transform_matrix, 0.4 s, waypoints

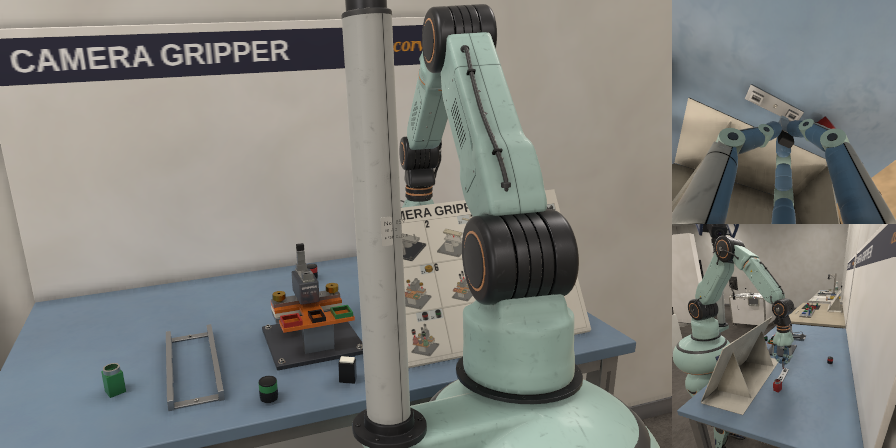R 489 -91 98, 0 -1 -100, -1 -100 1, 8, tips 0 -12 146, 11 6 147, -10 5 147. Base. Camera -625 420 574, 92 -26 -30, -29 -96 -4
matrix: 1.000 -0.013 -0.002 0.489 -0.013 -1.000 -0.006 -0.091 -0.002 0.006 -1.000 0.098; gripper: 0.008; thumb: 0.000 -0.012 0.146; index: 0.011 0.006 0.147; middle: -0.010 0.005 0.147
base: 0.000 0.000 0.000

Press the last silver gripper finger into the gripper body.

matrix: 1.000 -0.003 0.002 0.499 -0.003 -1.000 -0.002 0.046 0.002 0.002 -1.000 0.163; gripper: 0.000; thumb: 0.000 -0.004 0.142; index: -0.003 0.000 0.140; middle: 0.005 0.000 0.139
